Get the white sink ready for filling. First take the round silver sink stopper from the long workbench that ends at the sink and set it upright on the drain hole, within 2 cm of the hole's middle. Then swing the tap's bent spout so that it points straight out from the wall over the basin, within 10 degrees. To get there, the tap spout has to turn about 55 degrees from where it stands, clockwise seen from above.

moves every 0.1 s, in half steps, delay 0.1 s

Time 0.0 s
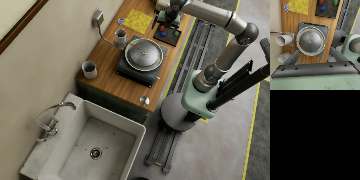C567 R562717432491599512598510485110e652670395

hold
R500504496502498501500
R499510491502494501500
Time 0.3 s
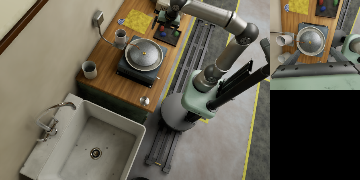C567 R562717432491599512598510486110e652670395

R497522480506488502500
R493534467509482506500
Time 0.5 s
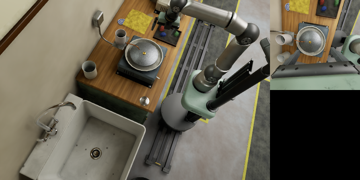C567 R562719430490599513599511489110e653670394

R492544454510476506500
R493554448512472507460
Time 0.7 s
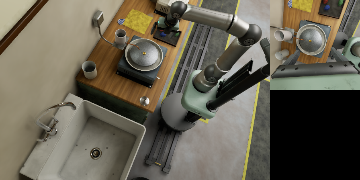C567 R561723426487598516599514497110e655670393

R490558444514470508460
R491556445514470508460
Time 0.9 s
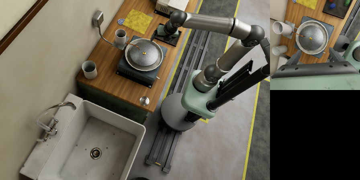C567 R560730420483597519598516509083e658670392

R490556443514468508480
R490558443514468508500
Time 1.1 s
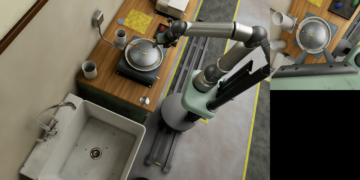C567 R559736414477595522596518521050e661670391

R490558443514470508500
R490558443514470508500
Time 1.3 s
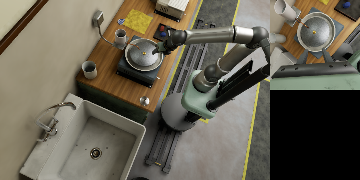C567 R558742407472593524592519534050e663670390

R490558443514468508500
R490556443514468508500
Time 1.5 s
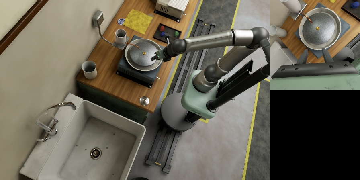C567 R557749401466590526587519546050e663670389

R490556443514470508500
R489558440514470508500
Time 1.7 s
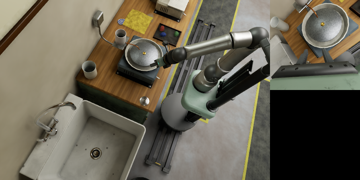C567 R556755395461588527580519557050e663670389

R488558442514470508500
R490558443514468508500
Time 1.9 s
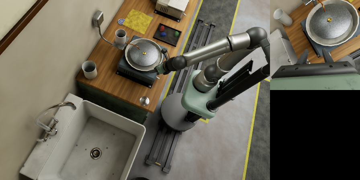C567 R555761388455585527573517567050e661670389

R491556441514468508500
R491556441514470508500
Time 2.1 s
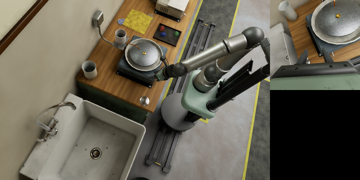C567 R554768382449582526563515576050e657670389

R491558441515470506500
R491558441515468506500
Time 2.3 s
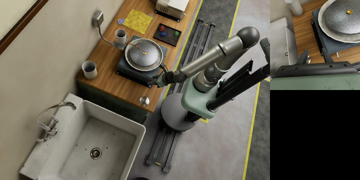C567 R553774375444579524554512583050e651670389

R489556440514468508500
R489556440514468508500
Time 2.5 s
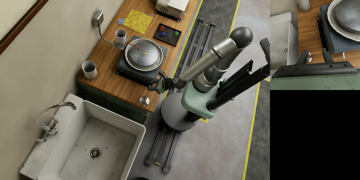C567 R552781369440577522543508590050e644671388

R490552443512470507500
R493546448510474506500
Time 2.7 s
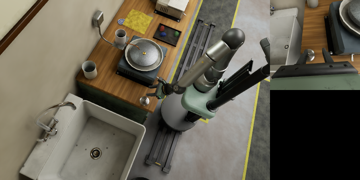C567 R551787362435574518532504595050e635673387

R496536462509480506500
R497524475505488504500
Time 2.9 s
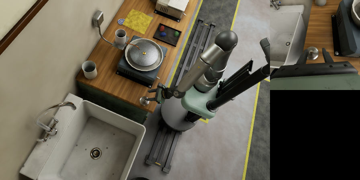C567 R550792356432572515523501597050e627675386

R499512487501494503500
hold
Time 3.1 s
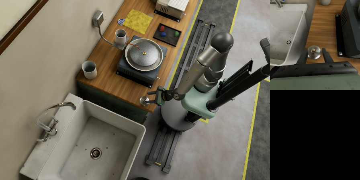C567 R550794354431571514519500598050e623676385

hold
hold
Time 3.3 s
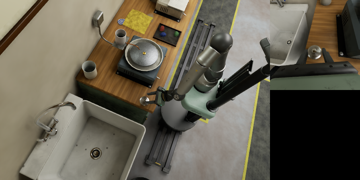C567 R550794354430571513519500598050e622677384

hold
R497504501
R494508500
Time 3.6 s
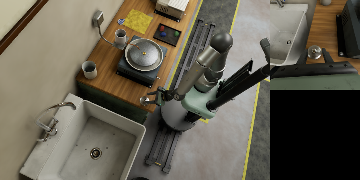C567 R550794354430571513519500598050e622677385

R489516500
R486524499
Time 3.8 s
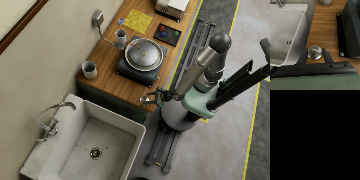C567 R549795354431571513519500598050e621677384

R484528498
R484526498
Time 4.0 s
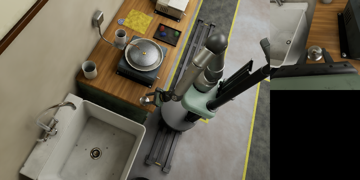C567 R547798354431571513519500598050e617679384

R490518498
R494512498
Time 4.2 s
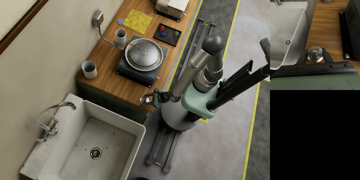C567 R545801354431571513519500598050e613681384

hold
hold
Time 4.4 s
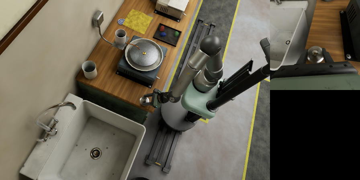C567 R545802353431571513519500598050e611682384

R500500500500500500460
R500500500500500500460
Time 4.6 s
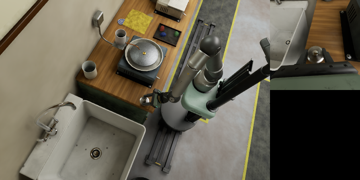C567 R545802353431571513519500598050e611682383

R500500500500500500460
hold
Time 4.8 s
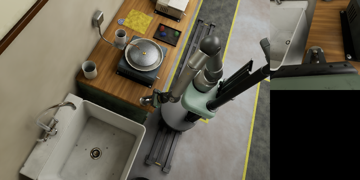C567 R545802353431571513519500598019e611682383

hold
R500490500
R500478500
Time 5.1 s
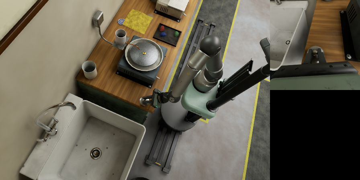C567 R545802353431571513519500598019e611682383

R500462500
R500452500
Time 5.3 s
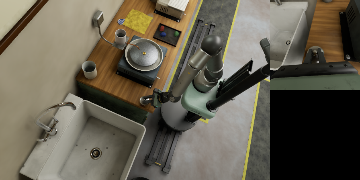C567 R545800353431571513519500598019e613681384

R500458500
R500472500
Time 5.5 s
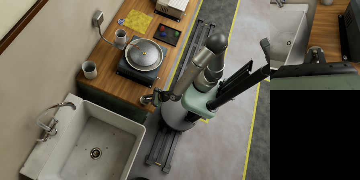C567 R545794353431571513519500598019e619678385

R500486500
hold
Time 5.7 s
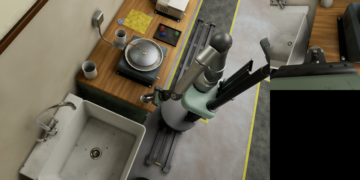C567 R545791354431571513519500598019e622677385

hold
hold
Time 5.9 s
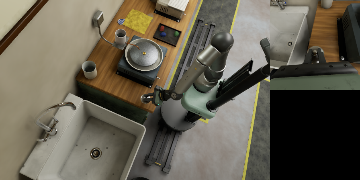C567 R545791353431571513519500598019e623676385

B500502500
B500510500
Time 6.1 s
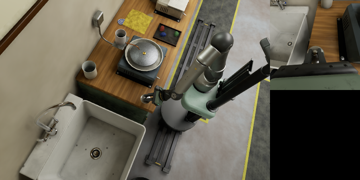C567 R545791353431571513519500598019e623676385

B500521500
B500531500
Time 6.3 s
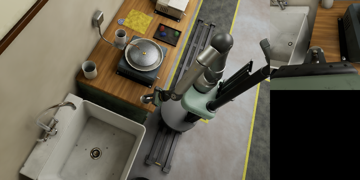C567 R544791351430571513519501598019e622676384

B500541500
B500549500
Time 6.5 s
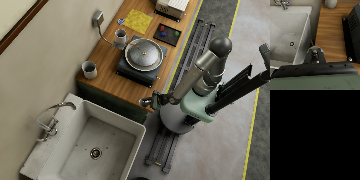C567 R541791344431571513519501598019e620676378

B500556500
B500561499
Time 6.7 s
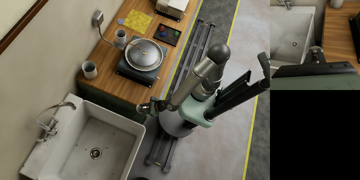C567 R537791333431571513519501598019e616676368

B500564499
B500566500
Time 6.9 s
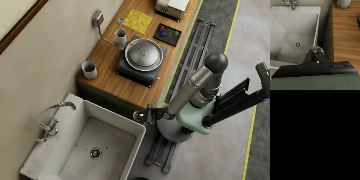C567 R531791321431571513519501598019e610676356

B500565500
B500564500
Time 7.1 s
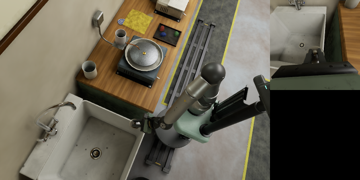C567 R525791307431571513519500598019e605676342

B500560500
B500555500
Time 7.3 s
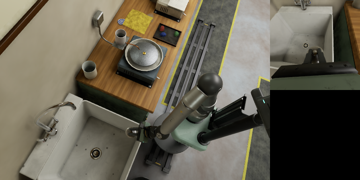C567 R520791294431571513519500598019e599676329

B500547500
B500539500
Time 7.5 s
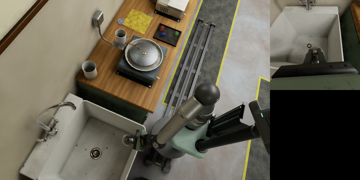C567 R515791283431571513519500598019e594676317

B500530499
B500520499
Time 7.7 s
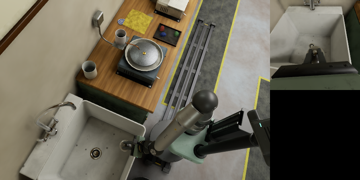C567 R512791276431571513519500598019e591676309

B500510500
hold
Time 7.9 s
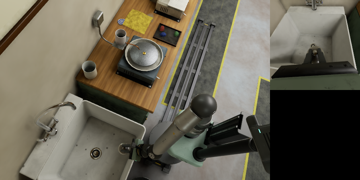C567 R511791273431571513519500598019e589677304

hold
hold
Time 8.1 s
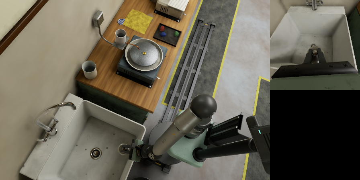C567 R511791272431571513519500598019e589676304

hold
R490502505
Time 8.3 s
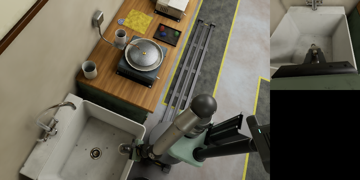C567 R511791273431571513519500598019e589676304

R477506510
R458512520
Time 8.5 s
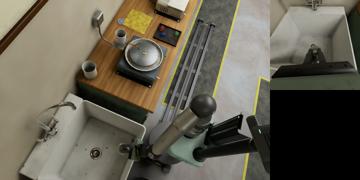C567 R509791273431571513519500598019e588677304

R440516526
R425524533
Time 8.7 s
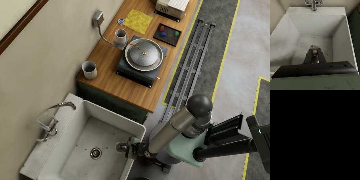C567 R504792276431571513519500598019e585678305

R417532536500498500500
R416542538
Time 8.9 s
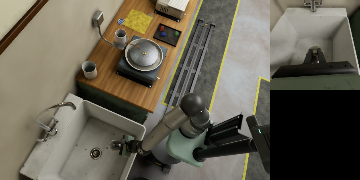C567 R495796279431571513519500598019e579681306

R422552534
R430564531
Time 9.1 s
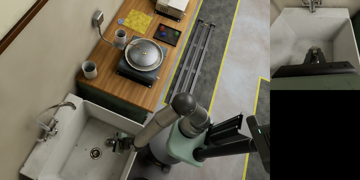C567 R486801283431571513519500598019e571685308

R438572527
R448580523499498502500
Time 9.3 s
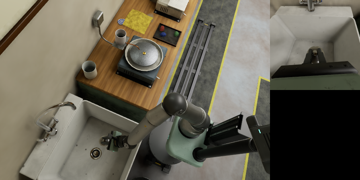C567 R478808287431571513519500598019e563691310

R459588518
R469594514
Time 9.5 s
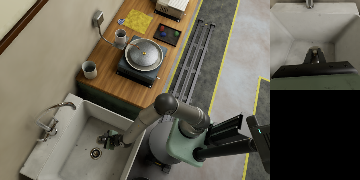C567 R473817289431571512518500598019e555698312

R477596508
R485598505
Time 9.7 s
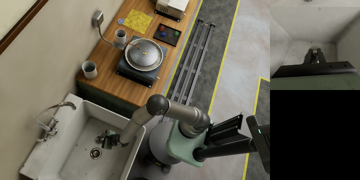C567 R470828290430571512518500598019e548707314

R490598503500498500500
R496590500
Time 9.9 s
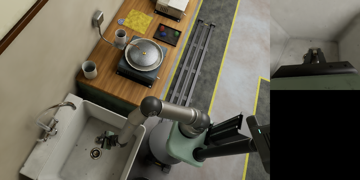C567 R468839291430571512518500598019e541716315

R496578500
R498554499
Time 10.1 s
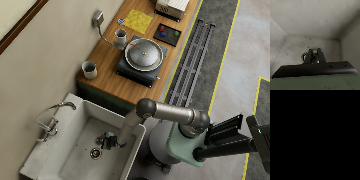C567 R468849291430571512517500599019e537725315

R498532499
R500514500
